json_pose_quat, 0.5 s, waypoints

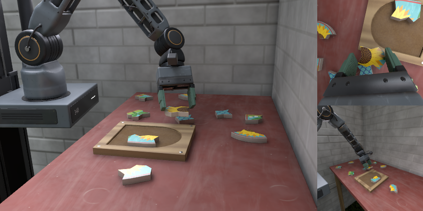R 517 -150 932, 15 -51 -85, -96 -27 -1, 71. Camera 563 -967 1176, -12 95 -29, 99 11 -3
{"arm": {"position": [0.517, -0.150, 0.932], "rotation": [0.165, 0.766, -0.580, 0.223], "gripper": 0.071}}

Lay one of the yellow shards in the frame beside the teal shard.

{"arm": {"position": [0.456, -0.229, 0.927], "rotation": [0.172, 0.755, -0.594, 0.220], "gripper": 0.062}}
